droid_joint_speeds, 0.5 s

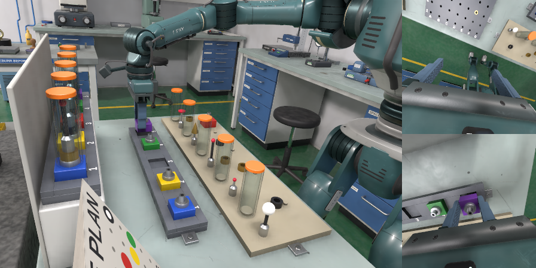R joints 84 49 -100 65 -88 75 -154, 552 -383 907, 0 0 -100, -16 -99 0, 39. L joints -26 130 41 117 125 -81 47, 370 251 1159, 0 0 -100, 0 -100 0, 110. Torso joints 444. Base. Camera 794 304 1213, -49 -76 -42, -86 51 8

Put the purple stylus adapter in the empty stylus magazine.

[-0.06, -0.03, 0.00, -0.05, -0.01, -0.06, -0.02, 0.69, 0.00, 0.00, 0.00, 0.00, 0.00, 0.00, 0.00, 0.00, 0.000, 0.000, 0.000, 0.000]
